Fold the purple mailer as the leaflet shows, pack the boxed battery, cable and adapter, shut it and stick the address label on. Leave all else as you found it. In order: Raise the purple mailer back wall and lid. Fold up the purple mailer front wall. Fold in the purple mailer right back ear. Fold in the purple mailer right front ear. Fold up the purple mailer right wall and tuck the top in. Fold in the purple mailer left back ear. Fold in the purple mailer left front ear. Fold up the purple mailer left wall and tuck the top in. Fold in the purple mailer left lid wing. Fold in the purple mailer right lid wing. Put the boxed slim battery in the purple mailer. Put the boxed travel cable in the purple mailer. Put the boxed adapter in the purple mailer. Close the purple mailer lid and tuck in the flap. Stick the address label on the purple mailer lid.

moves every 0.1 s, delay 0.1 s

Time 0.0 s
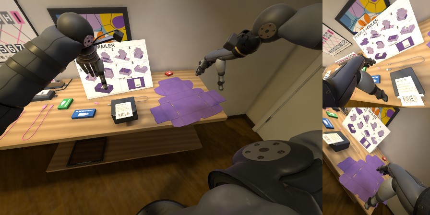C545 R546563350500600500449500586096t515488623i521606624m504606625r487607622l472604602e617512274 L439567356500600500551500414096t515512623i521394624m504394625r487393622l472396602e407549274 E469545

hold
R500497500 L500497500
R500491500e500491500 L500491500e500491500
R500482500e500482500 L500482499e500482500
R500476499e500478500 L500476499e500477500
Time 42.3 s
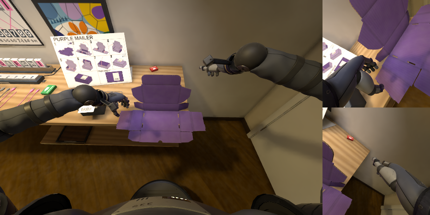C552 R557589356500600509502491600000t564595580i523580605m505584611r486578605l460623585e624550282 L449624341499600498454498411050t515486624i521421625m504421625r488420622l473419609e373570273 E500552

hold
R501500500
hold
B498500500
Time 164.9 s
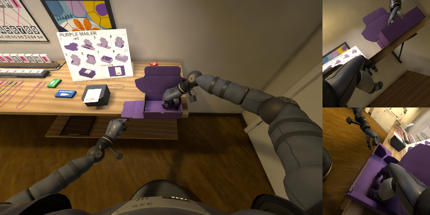C551 R511635356499600501400499500020t515523624i515571625m507544575r490540566l478539560e592576305 L449653339526570567474572435020t515478625i515429626m506457574r490460566l478461560e386609232 E500552

L502470503493502502500
L501474504490503504500
Ri500508501 L500478505488503505500i499498500
Ri500506501 L500480505485503507500
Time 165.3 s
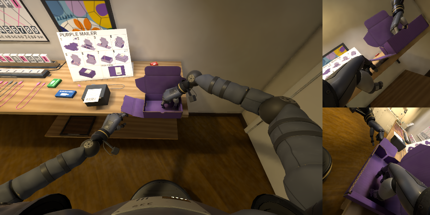C551 R511635356500600501400500500024t515522625i514577626m507544575r490540566l478539560e592576306 L450641339525576559470565430019t515478625i516430625m506457574r490460566l478461560e376597239 E500552

Rt499492500i500504501 L499482505483504508500
Ri500503500 L498484506483506508500i499497500
Rt499493500i500502500 L499486506484507508500
Ri501502500 L501487506485509509500
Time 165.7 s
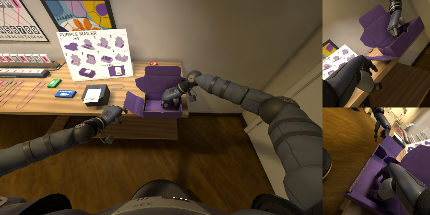C551 R511635356499600501400499500024t515521625i514577626m507544575r490540566l478539560e592576305 L450633339520590540459544420020t515478625i515429625m506457574r490460566l478461560e369578254 E500552

Ri501500501 L502488506486512509500
L503489506488514508500
Rt499495500i501499500 L504490506489515507500
Rt499496501i501498500 L505491506491516505500
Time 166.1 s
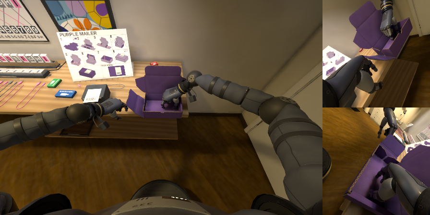C551 R511635356499600501400499500025t515520624i514576626m507544575r490540566l478539560e592576305 L450627339512597519442523422021t515478625i515428625m506457574r490460566l478461560e368567264 E500552

Rt499497501i501497500 L506492507494517504500i500500499
L506493507497518503500
Ri502495500 L506493506498519501500i500501500
Rt500498500i502495499 L507493506499519499500
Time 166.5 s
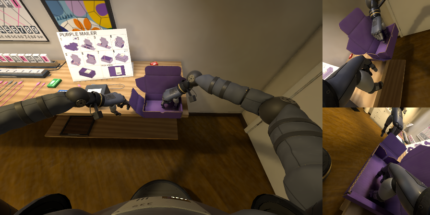C551 R511635356499600501400499500025t515520625i514576626m507544575r490540566l478539560e592576305 L452623341509599508423512438020t515478625i515428625m506457574r490460566l478461560e371563271 E500552

Ri502494499 L507493507500519498500
Rt499499501i502493499 L508494507501518496500
Rt499500501i502492499 L509495506502518494500
Rt499501501i502491499 L510496506502517492500
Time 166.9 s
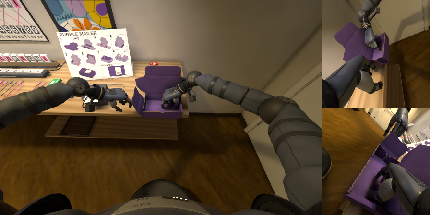C552 R511635356499600501400499500025t515520624i515575626m507544575r490540566l478539560e592576305 L455619343515599505408516465020t515478625i515429625m506457574r490460566l478461560e374565276 E500552

Ri501492499 L510496506502516490500
Rt500501500i501493499 L510497506502514488500
L511498506502512487500
Ri501492499 L512498506502510485500
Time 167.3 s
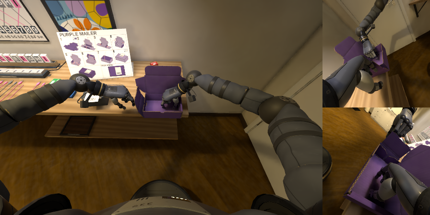C551 R511635356500600501400500500023t515520625i516573625m507544575r490540566l478539560e592576306 L459617344530595504406530485020t515478625i515429625m506457574r490460566l478461560e376569279 E500552

Rt500502500i500492499 L514498506501509484500
Rt500503500 L517500505501507483500e512518507
L521502504500504483500i500499500
Rt501504500 L523505503500501487500
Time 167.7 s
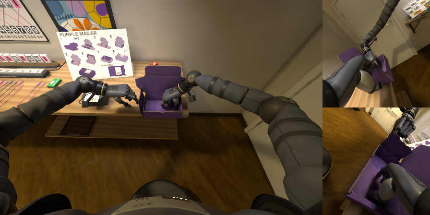C551 R511635356500600501400500500023t514520624i515572625m507544575r490540566l478539560e592576306 L466615345552586501414552498020t515478625i515430625m506457574r490460566l478461560e381577282 E500552

Rt501505500i501493500 L523509502500500491500
L519515503500500495500
L514520503499500499500i500496501
Rt501506500 L509520503499500505500
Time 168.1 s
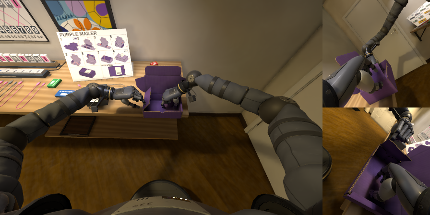C551 R511635356500600501400500500022t514520624i515571626m507544575r490540566l478539560e592576306 L476619346564576501424564500019t515478625i515430625m506457574r490460566l478461560e387586283 E500552

Rt501506500 L507517503500500511500
Rt501507500 L506511503500500515500
L506507503499499518500
L506505502499499520500
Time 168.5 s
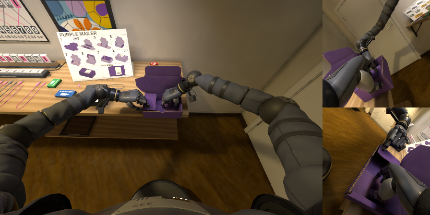C551 R511635356499600501400499500022t514521625i515571626m507544575r490540566l478539560e592576306 L478624346554584500416554500021t515478625i515427626m506457574r490460566l478461560e388584286 E500552

Rt502507499 L506505502500500520500i499500500
L505505503500500519500
Rt502507499 L505505503499500519500i499501500
Rt502508499 L504505503499500516500i500501500
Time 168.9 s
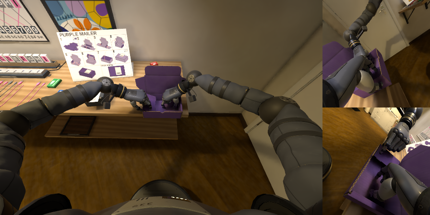C551 R511635356499600501400499500022t514521625i515572626m507544575r490540566l478539560e592576306 L479626346528596500404528499021t515478625i515428625m506457574r490460566l478461560e389574292 E500552

Ri500493498 L503505503500500511500
L501504503500500506500
hold
L500504502
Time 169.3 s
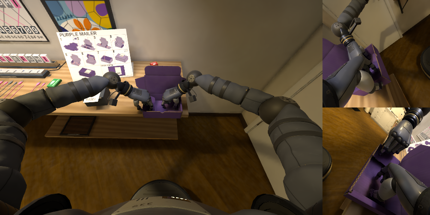C551 R512635356500600501400500500017t515524624i515567624m507544575r490540566l478539560e592576306 L479626346510599501401510499020t515478625i515428625m506457574r490460566l478461560e392569297 E500552

Rt502505500i500498500
Ri500499500 Lt500496500
Ri500500501 Lt500494500
Ri500501501 L499504503499500499500t500497500
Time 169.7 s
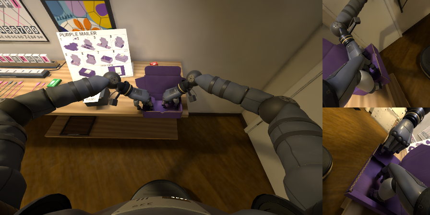C551 R512635356501600501400501500017t515524624i515567624m507544575r490540566l478539560e592576306 L479627346510599501401510499019t515477625i515428625m506457574r490460566l478461560e392569297 E500552

Rt502505500i500502501 Lt501495499i501506499r500500499l500500499
Rt502505500i500503501 L498504502499500499500t501493498i501508499m500500497r500500497l500500498
Rt502504500i500504501 L497504502500501498500t501492498i501509498l501500497
Ri500505501 L497504503m500500497r500500497
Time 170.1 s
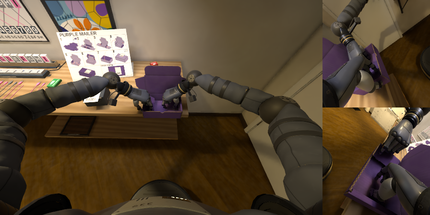C551 R512635356500600501400500500017t515524624i515567625m507544575r490540566l478539560e592576306 L479627346511599500401511499017t515475624i515429625m506457573r490460564l478461559e392569297 E500552

Ri500505501 L497504503499500498500m500500497r500499498l501499498
Rt502503500i500506501 L497503503t500496499r499499498l500499498
Ri500507502 L496503503499500498500
Rt502502501i500507502 L496504503
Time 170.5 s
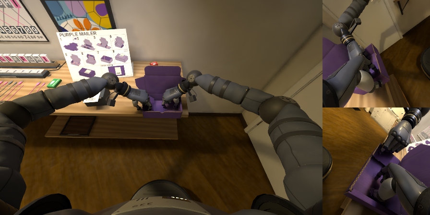C551 R512635356500600501400500500017t516524624i516568625m507544575r490540566l478539560e592576306 L478627346514599500401514499014t515472624i515430625m506457569r490459561l479460556e391571296 E500552

Ri499508502 L496504503500500498500i501508499m500500499r500500499
Rt501501501i499509502 L496504503
Ri499509501 L496504503
Rt501499500i499510501 L496504503499500499500t500499500
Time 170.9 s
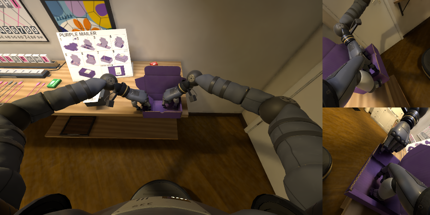C551 R512635356500600501400500500016t516525625i516568625m507544575r490540566l478539560e592576306 L477628346516599500401516499012t515470623i515430625m506457568r490459561l479460555e390572295 E500552

Ri499511501 L496505503t500498500i500507499
Rt501498500 L496506503500500500500
Rt501498501i499512502 L497508503500500501500
Rt501498501 L498509502e501498502
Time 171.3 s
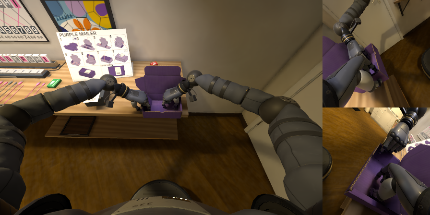C551 R512635356500600501400500500016t515524624i516568625m507544575r490540566l478539560e592576306 L476629346516599500401516499009t515469623i515431625m506457568r490459561l479460555e390572295 E500552

Rt501497501i499513502 L499510502499500502500t500497499i501508498e501497502
Ri498514501 L499509503t500495499i501508498m500499499r500499499l500500499
Ri498515501 Lt500494499i501508498r500499498l500499498
R499502503500500500500t500496501 L499502503i501509498m500499500
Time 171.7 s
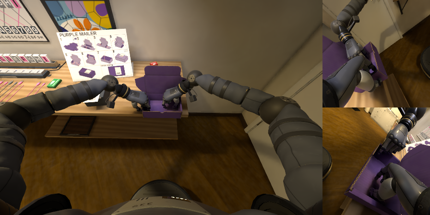C551 R512635356500600501400500500017t515525624i515569625m507544575r490540566l478539560e592576306 L476630346514599500401514499006t515467623i515435624m507456566r490458560l478460554e391571296 E500552

Rt501495501i498515501 Lt501493498i502510498m500500499r500499498l500499498
Rt500497500 Lt501491497i502511497m500500498r500499498
Rt499500500i500497500 Lt500490497i501511497r500499498l500500498
Ri501492500 Li501512497m500499498
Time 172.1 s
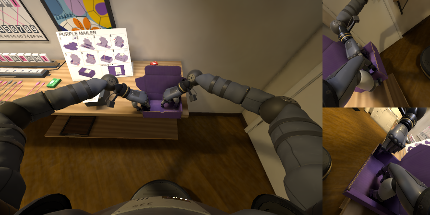C552 R512635356500600501400500500027t516521625i513583626m507544575r490540566l478539560e592576305 L477630345513599500401513499006t516466623i516436624m507456564r490457557l478459552e391571295 E500552

Rt499501500i502490500 Lr500499499l500500499
R501508499499500500500i502491499 L499505501
R503516497i501492499 L499509500501500500500
R503519496499499499500t499502500i501492499 L499511499
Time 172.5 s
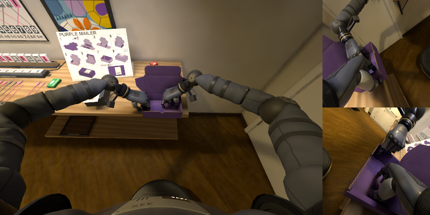C552 R511635356499600501400499501023t515521625i515574626m507544575r490540566l478539560e592576305 L477630346514599500401514499006t515467623i515436625m507455563r490457557l478459551e391571295 E500552

R503519497t500502500 L499512500500500501500
hold
hold
Rt501503500i501495500
Rt502503500
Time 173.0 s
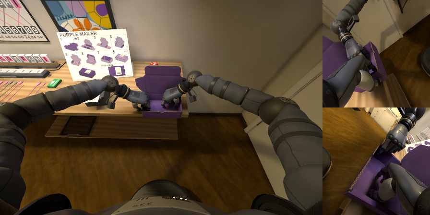C551 R512635356499600502400499500022t514521624i514572625m507544575r490540566l478539560e592576306 L477631346513599502401514499006t515466623i515436625m507455563r490457556l478459551e391571296 E500552

Ri501494499
Rt502504500
Ri502494499
Rt503504500 L499511501t503485495i503518494
Ri502494500 L499509502498501500500t503483494i503519493
Rt503505500 L498506503498502499500
L498502503499502499500i503519494
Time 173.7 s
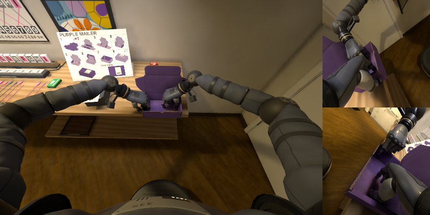C551 R512635356500600502400500500022t514521624i515571625m507544575r490540566l478539560e592576306 L477630346514599501401514500006t515466623i515436624m507455563r490457556l478459551e391571296 E500552

L498500504499502499500r500500499
Rt503506501 L498498504500502498500t502483494
Rt503506500 L499498504
L499498504500500499500
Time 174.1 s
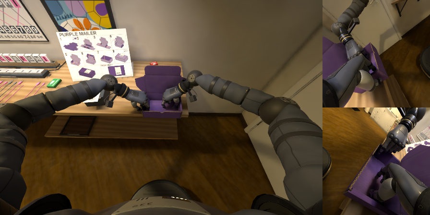C552 R512635356500600501400500500021t515522625i516571626m507544575r490540566l478539560e592576305 L476630346516599500401516503005t516465623i515436625m507455563r490457556l478459551e391572295 E500552

hold
Rt503506500i500495499 L499498504500500498500
L499497503
Lt501481493i503521492l501499500
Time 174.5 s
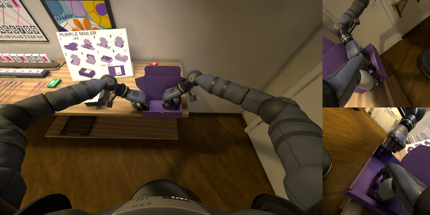C552 R512635356500600501400500500020t515522625i515570625m507544575r490540566l478539560e592576305 L476630346517599500402517503005t516465623i515436625m507455563r490457556l478459551e391573295 E500552

Rt504505500
Rt504505500
hold
Ri500497500
L500501502500500500500
hold
Ri500498500
Rt504505499
Ri500499500
L500502502
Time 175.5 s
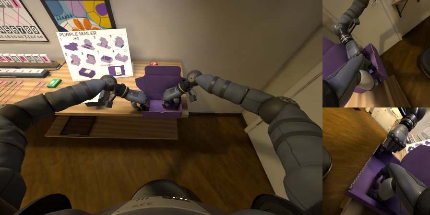C552 R512635356500600501400500500020t515522624i515569625m507544575r490540566l478539560e592576305 L476630346517599500402517503004t516465623i515436625m507455563r490457556l478458551e391573295 E500552

R503519497498500500500
Rt505506500i500500501 L500501502
hold
Ri500500501 Lt501488496i503514496
R502519497i500501501 L500499503t500497499i500503499
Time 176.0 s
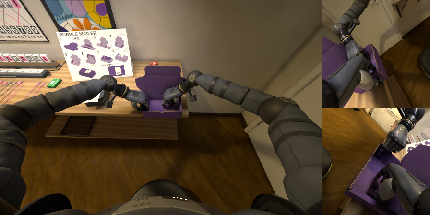C552 R512635356499600501400499500019t515522624i515569625m507544575r490540566l478539560e592576305 L476630346517599500402517503004t516465623i515436625m507455563r490457556l478458551e391573294 E500552

L500497504t500501500i500499500
Ri500502500 Lt500502500i500498500
L500499503500499499500t500503500i500497500
Ri500503500
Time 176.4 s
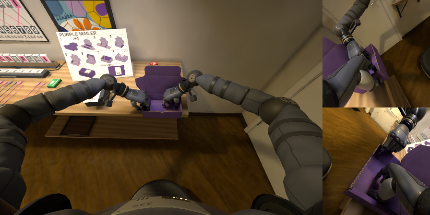C551 R512635356499600501400499500019t515522624i515570625m507544575r490540566l478539560e592576305 L476629346517598500402517503010t516468624i515432625m507455563r490457556l478458551e391572295 E500552

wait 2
Ri499502501 Li500502499
Rt505504500
L500502503i500503499
Ri500503501 L501500503
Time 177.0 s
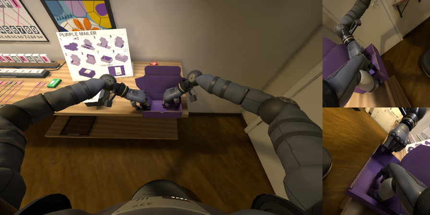C551 R512635356500600501400500500019t515523624i515570625m507544575r490540566l478539560e592576305 L476629346518598500402518502012t516469623i515430625m507455563r490457556l478458551e390573294 E500552

Rt506504500 L501499503
L500498502i500503500
Ri499504501 Li500504500
L499500503
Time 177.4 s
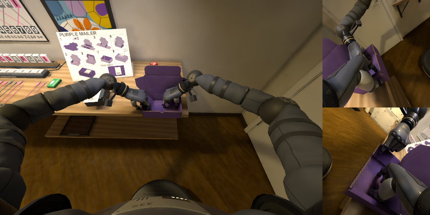C552 R512635356499600501400499500019t515523624i515570625m507544575r490540566l478539560e592576305 L476627346518598500402518502013t516470624i514430625m507455563r490457556l478458551e390572295 E500552

Lt500498499i501505499
Ri499505500
hold
Lt500499500i501505499m500502511r500503510l501503508
Rt506503500 L499501502t501492498i502511497m500502509r500503508l501503507
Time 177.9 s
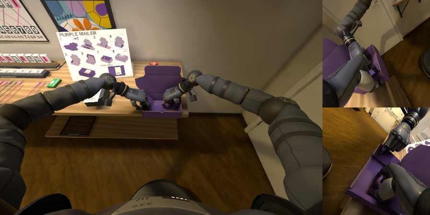C551 R512635356500600501400500500019t515523624i515571625m507544575r490540566l478539560e592576305 L476627347518598500402518502012t516470623i515431625m507456565r490458558l479459552e390572295 E500552

L499501502499500499500t501484496i503518495m500501504r500501503l500501503
Ri499505501 L498501503499501498500t501483495i502518495m500500497r500500497l500500498
Rt506502500 L498501503499501498500
L499500503499500498500t501485495m500500497r500500497l501499498
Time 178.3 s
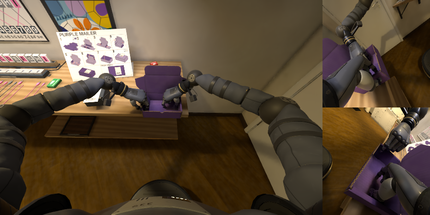C552 R512635356500600501400500499019t515523624i515571625m507544575r490540566l478539560e592576305 L476627347520598500402520503002t516465623i516439623m507457569r490459561l479460555e390573294 E500552

Rt506502501 L499499503499500498500i502512496m500500497l501499498
L499499503500500498500t501485495m500500497r500499497l500499498
Li502514496m500500497l500500498
Lt501485495m500499498
